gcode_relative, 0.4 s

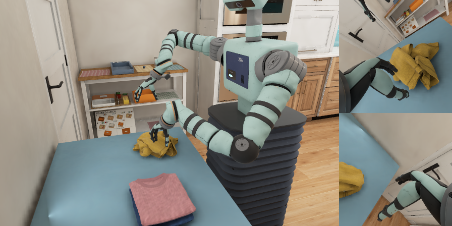R 455 -226 201, 0 1 -100, 100 0 0, 81, tips 13 -10 103, 18 89 104, 3 90 105. L 441 17 84, 0 0 -100, -54 84 0, 54, tips 13 -6 105, 18 -72 106, 4 -73 105. Base. Camera 616 884 588, -22 -90 -39, -97 25 -2

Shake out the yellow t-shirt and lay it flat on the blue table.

T2 G91 G1 X-2.7 Y4.1 Z-43.5 A-0.4 B-0.1 C0.0 S54.3
